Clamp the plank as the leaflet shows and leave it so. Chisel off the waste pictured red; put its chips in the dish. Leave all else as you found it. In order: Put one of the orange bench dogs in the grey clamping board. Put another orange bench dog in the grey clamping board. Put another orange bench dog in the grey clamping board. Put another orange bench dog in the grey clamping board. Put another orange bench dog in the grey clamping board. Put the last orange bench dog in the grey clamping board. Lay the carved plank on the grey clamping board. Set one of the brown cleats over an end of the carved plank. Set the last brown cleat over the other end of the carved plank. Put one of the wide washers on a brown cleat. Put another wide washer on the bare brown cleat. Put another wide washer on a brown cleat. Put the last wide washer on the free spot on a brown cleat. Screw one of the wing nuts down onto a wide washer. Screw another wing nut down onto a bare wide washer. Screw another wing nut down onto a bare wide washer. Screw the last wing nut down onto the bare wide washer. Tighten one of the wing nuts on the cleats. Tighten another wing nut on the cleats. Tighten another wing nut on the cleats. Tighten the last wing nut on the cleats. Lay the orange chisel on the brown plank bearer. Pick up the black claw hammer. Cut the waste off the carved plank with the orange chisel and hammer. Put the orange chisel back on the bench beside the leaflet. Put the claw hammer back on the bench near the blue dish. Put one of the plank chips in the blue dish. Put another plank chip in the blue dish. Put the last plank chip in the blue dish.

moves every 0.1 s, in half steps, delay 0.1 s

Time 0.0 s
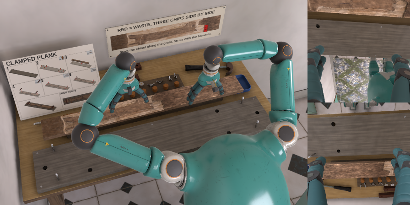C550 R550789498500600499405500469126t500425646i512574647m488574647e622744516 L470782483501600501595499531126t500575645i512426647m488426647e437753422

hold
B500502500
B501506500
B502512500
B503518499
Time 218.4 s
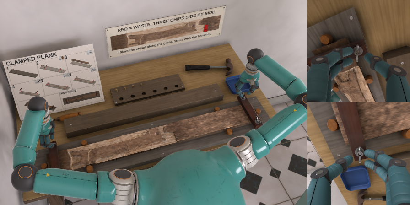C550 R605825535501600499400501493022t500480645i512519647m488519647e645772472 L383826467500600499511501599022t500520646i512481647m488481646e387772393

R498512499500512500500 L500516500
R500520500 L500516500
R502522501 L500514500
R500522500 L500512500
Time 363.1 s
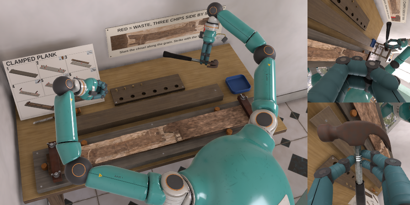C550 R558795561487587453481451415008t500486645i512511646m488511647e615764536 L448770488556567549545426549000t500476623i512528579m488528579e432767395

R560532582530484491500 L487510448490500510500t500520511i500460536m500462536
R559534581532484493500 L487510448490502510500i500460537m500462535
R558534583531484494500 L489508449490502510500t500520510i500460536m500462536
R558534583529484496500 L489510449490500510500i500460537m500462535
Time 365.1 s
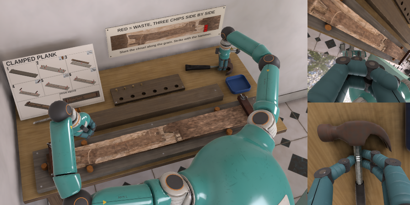C550 R587849603499600502505502400008t500486645i512511646m488511647e625781538 L438779445533590528563457565000t500476623i512528579m488528579e436765366

Rt500523488i500482492m500481491 Lt500525514i500460536m500462536
Rt500509496i500493497m500492497 Li500460537m500462535
Rt500499500i500501500m500501500 Lt500525512i500460536m500462536
Rt500498500i500502500m500502500 Lt500525512i500459537m500462535
Rt500497500i500503500m500503500 Li500460536m500462536
Rt500497500i500504500m500504500 Lt500526513i500459537m500462535
Rt500491500i500509500m500510500 Li500460536m500462536
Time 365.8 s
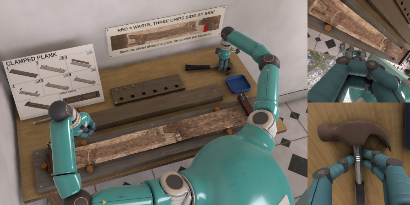C550 R587849603499600502505502400015t500483645i512514647m488514647e625781538 L438779445533590528563457565000t500475624i512528579m488528579e436765366

Rt500494500m500508500 Li500459537m500462535
Lt500526513i500460536m500462536
Li500459537m500462535
R500498500 Lt500519509i500460536m500462536
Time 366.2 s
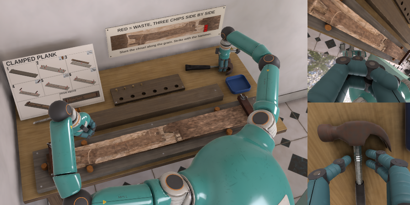C550 R587849603499600502505502400029t500476645i512522647m488522647e624781538 L438779445533590528563457565000t500477625i512528579m488528579e436765366

R500480500 Li500459537m500462535
R500458500 Li500460536m500462536
R500436500 Lt500524513i500459537m500462535
R501424498 Lt500520511i500460536m500462536
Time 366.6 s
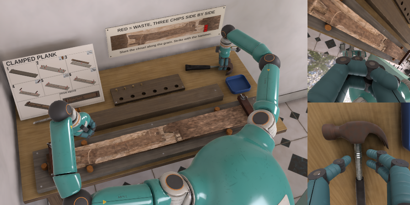C550 R587843603499600502505502400030t500476645i512523647m488523647e625778537 L438779445533590528563457565000t500476623i512528579m488528579e436765366

R501432498 Lt500519511i500459537m500462535
R498450499 Li500460536m500462536
R499474502 Lt500520510i500459537m500462535
R500492500 Li500460536m500462536
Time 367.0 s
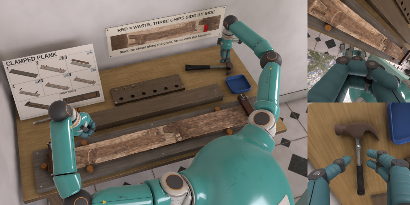C550 R587830603499600502505502400030t500476645i512523647m488523647e624774537 L438779445533590528563457565000t500476624i512528579m488528579e436765366

Re497490501 Li500459537m500462535
Lt500521511i500460536m500462536
Lt500522512i500459537m500462535
Lt500523512i500460536m500462537
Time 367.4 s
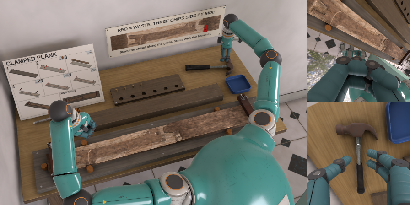C550 R587829603499600502505502400030t500476645i512523647m488523647e624773537 L438779445533590528563457565000t500475623i512528579m488528579e436765366

Lt500518511i500465541m500468541
Lt500507510i500478548m500476551
Lt500493503i500481565m500479567
Lt500486496i500460575m500460575
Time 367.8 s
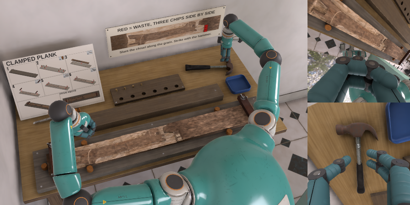C550 R587829603499600502505502400030t500476645i512523647m488523647e624773537 L438779445533590528563457565000t500479630i512530582m488531582e436765366

Lt500481489i500459571m500459570
Lt500483489i500451553m500451551
hold
Lt500490490
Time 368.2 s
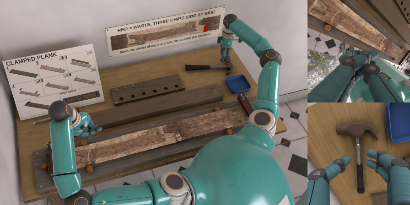C550 R587829603499600502505502400030t500476645i512523647m488523647e624773537 L438779445533590528563457565000t500474634i512525641m488525641e436765366

Lt500490490i500469513m500470513
Lt500501497i500462514m500463513
Lt500525509i500446515m500447514
Lt500558515i500414511m500416509
Lt500591511i500408509m500408508
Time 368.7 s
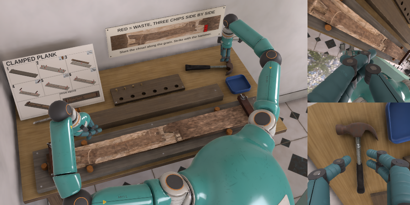C550 R587829603499600502505502400030t500476645i512523647m488523647e624773537 L438779445533590528563457565000t500476632i512524641m488524642e436765366

Lt500594511i500403504m500403505
Lt500602510i500403504
Lt500596512
Lt500597512
Lt500593513i500413509m500413510
Lt500591515i500413509m500413509
Lt500560519i500439515m500439515
Lt500529514i500454515m500455514
